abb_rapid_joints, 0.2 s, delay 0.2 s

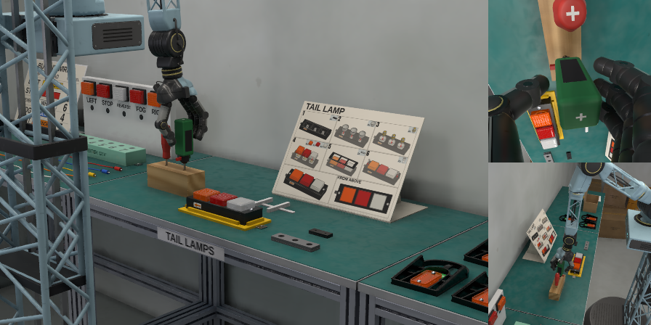R joints -27 55 -5 125 19 -6 13, 541 163 179, 13 -6 -99, 98 -15 14, 58, tips 0 -40 176, 30 39 178, 0 41 178, -30 36 178. Torso joints 773. Camera -1049 -1587 669, 71 67 -24, 69 -73 0
MoveAbsJ [-27.0,55.2,-5.3,124.8,19.5,-5.9,13.3], vmax, fine, tool0;
g_MoveTo 57.8;
Set_thumb [0.0,-39.8,175.7];
Set_index [30.3,38.9,178.1];
Set_middle [0.0,41.3,178.4];
Set_ring [-30.3,36.5,177.8];
Set_torso [773.1];

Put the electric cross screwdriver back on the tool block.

MoveAbsJ [-28.2,51.2,-6.6,126.5,19.7,-3.4,13.2], vmax, fine, tool0;
g_MoveTo 56.4;
Set_thumb [0.0,-40.2,175.3];
Set_index [30.3,38.6,178.1];
Set_middle [0.0,38.9,178.4];
Set_ring [-30.3,38.0,177.8];
